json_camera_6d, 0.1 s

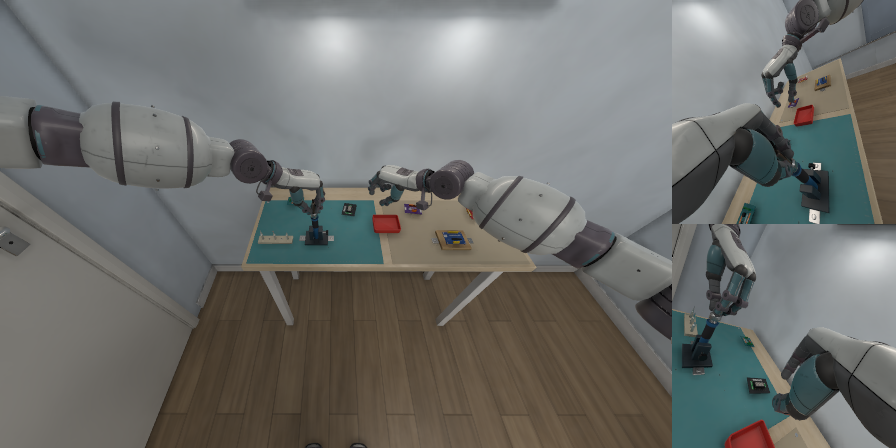R 145 -96 773, -27 41 87, -66 -74 15, 16, tips 21 32 153, 23 83 154, 9 54 93. L -76 -51 715, 12 61 78, -86 46 -23, 2, tips 22 -46 153, 34 -70 155, 9 -67 155. Base. Head 0 49. Camera 1445, 0 -66 -75
{"right": {"position": [0.145, -0.096, 0.773], "rotation": [-0.703, 0.537, -0.467, -0.660, -0.737, 0.146], "gripper": 0.016, "thumb": [0.021, 0.032, 0.153], "index": [0.023, 0.083, 0.154], "middle": [0.009, 0.054, 0.093]}, "left": {"position": [-0.076, -0.051, 0.715], "rotation": [0.499, 0.644, -0.580, -0.858, 0.459, -0.229], "gripper": 0.002, "thumb": [0.022, -0.046, 0.153], "index": [0.034, -0.070, 0.155], "middle": [0.009, -0.067, 0.155]}, "base": [0.000, 0.000, 0.000], "head": [-0.001, 0.850]}

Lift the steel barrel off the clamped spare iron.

{"right": {"position": [0.145, -0.096, 0.773], "rotation": [-0.703, 0.537, -0.467, -0.660, -0.737, 0.146], "gripper": 0.016, "thumb": [0.021, 0.032, 0.153], "index": [0.022, 0.083, 0.154], "middle": [0.009, 0.054, 0.093]}, "left": {"position": [-0.076, -0.051, 0.715], "rotation": [0.499, 0.643, -0.581, -0.858, 0.459, -0.230], "gripper": 0.000, "thumb": [0.023, -0.054, 0.151], "index": [0.033, -0.063, 0.153], "middle": [0.009, -0.065, 0.154]}, "base": [0.000, 0.000, 0.000], "head": [-0.002, 0.850]}
